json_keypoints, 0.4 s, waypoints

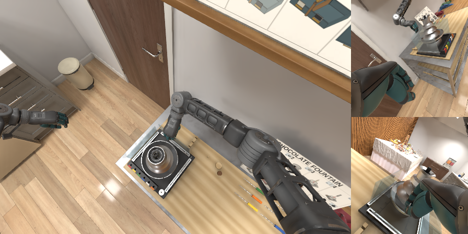R 411 7 218, -15 -3 -99, -85 52 11, 0, tips 15 39 124, 21 54 126, 4 52 124, -12 49 122. L 457 581 261, -1 0 -100, -34 94 1, 14, tips 15 -32 124, 21 -61 125, 4 -61 125, -13 -61 122. Base. Head 0 68. Camera 217 0 985, 37 0 -93, 0 -100 0
{"right": {"points": [429.0, 10.9, 336.8, 419.6, 2.0, 217.1, 402.7, 12.5, 219.3], "thumb": [14.8, 38.7, 123.7], "index": [20.6, 53.5, 125.7], "middle": [3.6, 52.2, 124.5], "ring": [-12.4, 49.5, 121.8]}, "left": {"points": [458.1, 580.6, 381.2, 451.3, 597.0, 261.4, 463.0, 565.3, 261.1], "thumb": [14.9, -32.3, 124.2], "index": [21.2, -61.4, 125.2], "middle": [3.8, -60.9, 125.2], "ring": [-12.9, -61.2, 121.7]}, "base": [0.0, 0.0, 0.000], "head": [-0.002, 1.190]}

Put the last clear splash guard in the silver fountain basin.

{"right": {"points": [428.7, 10.7, 334.1, 419.5, 1.9, 214.4, 402.5, 12.4, 216.6], "thumb": [15.2, 54.5, 117.8], "index": [20.0, 43.6, 121.8], "middle": [3.9, 49.8, 123.3], "ring": [-11.9, 46.9, 120.7]}, "left": {"points": [458.5, 580.9, 381.7, 451.7, 597.4, 261.8, 463.4, 565.4, 261.5], "thumb": [14.9, -32.1, 124.2], "index": [21.3, -61.2, 125.2], "ring": [-12.8, -61.2, 121.6]}, "base": [-0.1, -0.1, 0.000], "head": [-0.005, 1.190]}
